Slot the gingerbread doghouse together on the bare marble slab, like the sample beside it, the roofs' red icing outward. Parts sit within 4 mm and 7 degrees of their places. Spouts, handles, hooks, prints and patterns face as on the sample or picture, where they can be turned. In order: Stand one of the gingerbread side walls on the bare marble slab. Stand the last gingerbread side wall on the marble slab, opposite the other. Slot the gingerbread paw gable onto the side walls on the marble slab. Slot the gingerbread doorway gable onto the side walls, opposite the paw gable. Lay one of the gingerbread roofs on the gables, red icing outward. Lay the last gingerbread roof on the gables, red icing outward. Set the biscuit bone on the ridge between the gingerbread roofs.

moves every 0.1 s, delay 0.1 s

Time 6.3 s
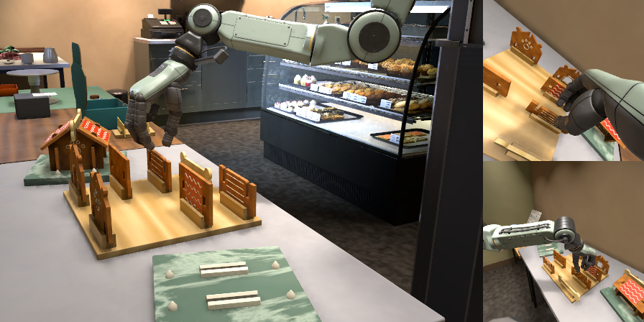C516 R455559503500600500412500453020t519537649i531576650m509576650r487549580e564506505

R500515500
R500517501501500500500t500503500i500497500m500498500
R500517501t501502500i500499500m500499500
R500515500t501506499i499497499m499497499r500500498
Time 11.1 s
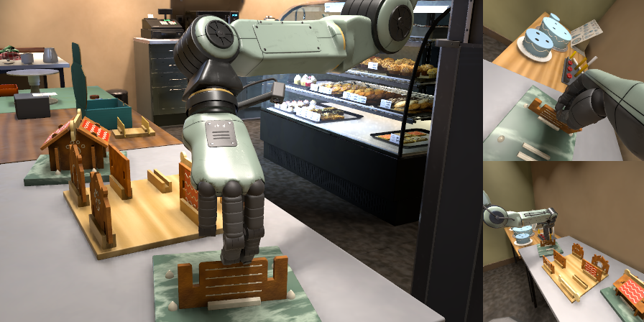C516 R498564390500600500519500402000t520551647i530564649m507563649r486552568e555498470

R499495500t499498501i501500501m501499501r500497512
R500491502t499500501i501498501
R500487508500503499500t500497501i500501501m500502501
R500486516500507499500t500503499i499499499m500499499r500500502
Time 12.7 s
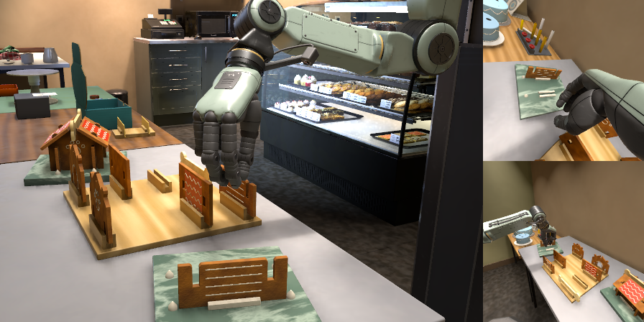C516 R497555436504600495448498414018t520538648i530575650m508575650r486548579e586510496

R500501539500518499500
R500502540500518499500
R500503539501517499500
R500504537501516499500
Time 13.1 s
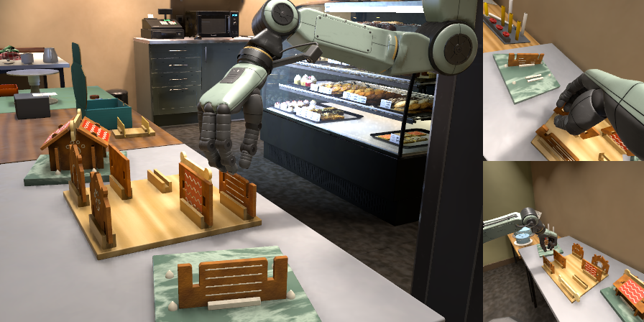C516 R497555456504600493425498434018t520538648i530575650m508575650r486548579e597510499

R499506532500514499500
R499507525500512499500
R500508516501508499500
R500507509501504500500
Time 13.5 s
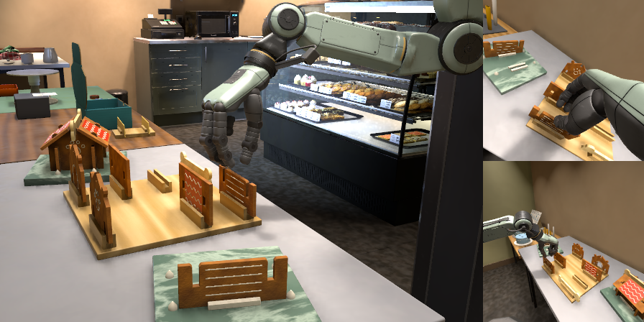C516 R497558468504600491413500451018t520538648i530575650m508575650r486548579e603510499

R500505504
hold
hold
hold
R500505499501500500500
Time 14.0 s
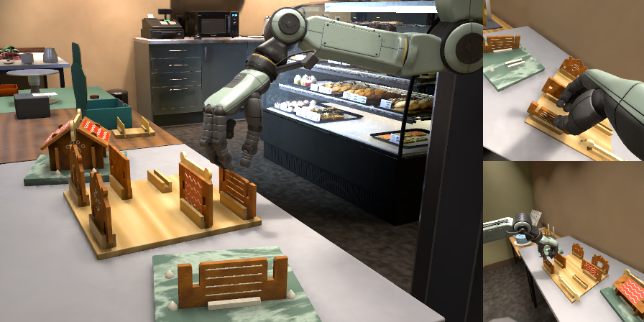C516 R497559470504600492412500453018t520538648i530575650m508575650r486548579e604510499

R501511498
R501515499
R501517500t500501500i500498500m500498500
R500517500t500502500
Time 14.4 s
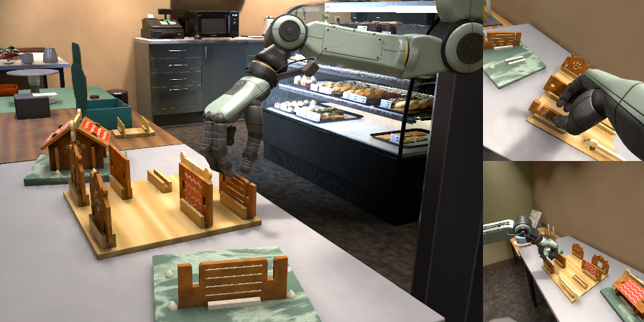C516 R497563470504600493412500453018t520538648i530575650m508575650r486548579e604510499

R500515500t500506499i500497499m500497499r500500498
R500509500t499502500i500497500m500497500r500500501
R500505500t499503500i500495500m500495500r500500501
Rt500502500
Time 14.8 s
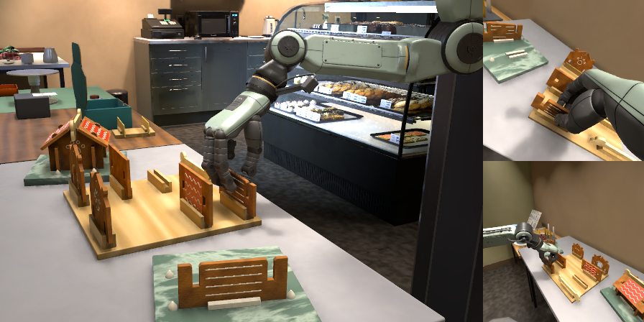C516 R497569470504600493412500453012t520541648i530572650m508572650r486548579e604510499

R500501500t500503500i500495500m500495500
Rt500503500i500495500m500495500
Rt500498501i500495500m500495500
Rt500503499i500499499m500499499r500500499
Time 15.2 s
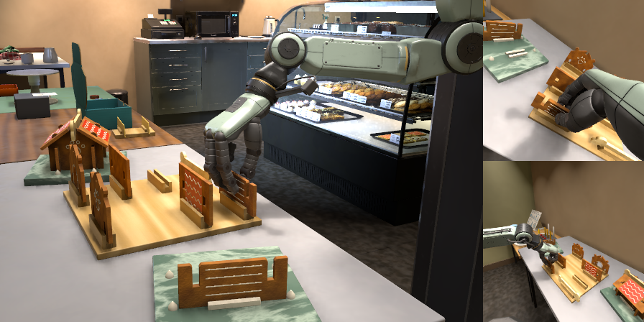C516 R497570470504600493412500453005t519543649i531567650m508567650r486548580e604510499

Rt501508497i499499498m499499498r500500497
Rt501511496i499499498m499499498r500500496
R500496500t501508497i499497498m499497498
R500490500t501507498i499495499m500495498r500500497
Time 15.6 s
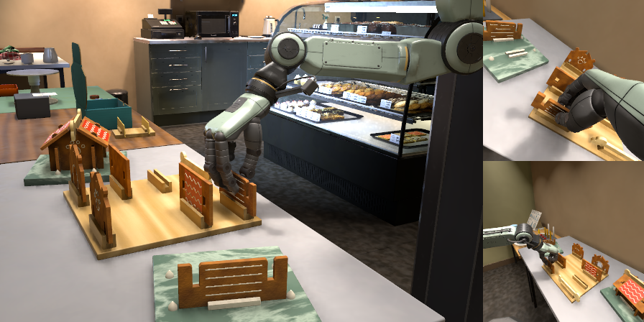C516 R497570470504600493412500453003t520545648i530567650m508567650r486549577e604510499

R500488500r500500497
R500489500r500500497
R500494500r500501497
Rr500501497
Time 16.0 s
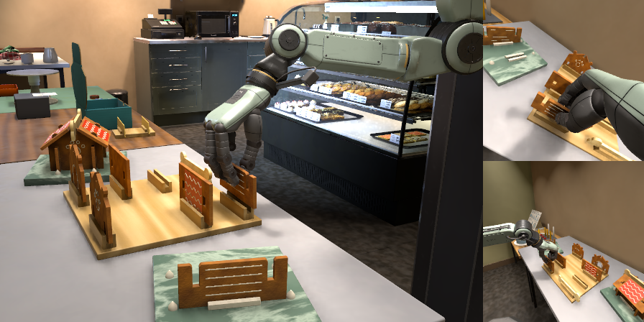C516 R497566470504600493412500453003t519544648i530566650m508566649r487549573e605510499

hold
Rm500497499r500501497
R500499500
R500495500
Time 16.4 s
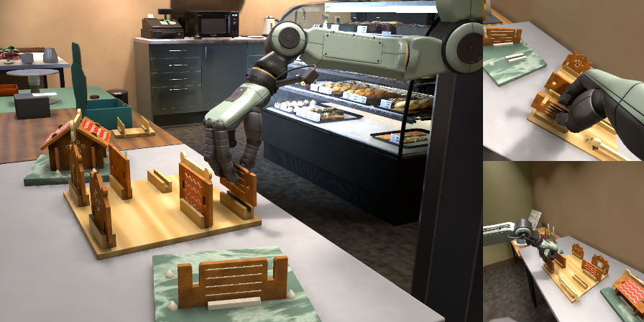C516 R497566470504600493412500453003t519544648i530566650m508566649r486550571e605510499

R500489500m499496498r500501498
R500480498500499500500
R499471494500497500500
R499468485500491499500
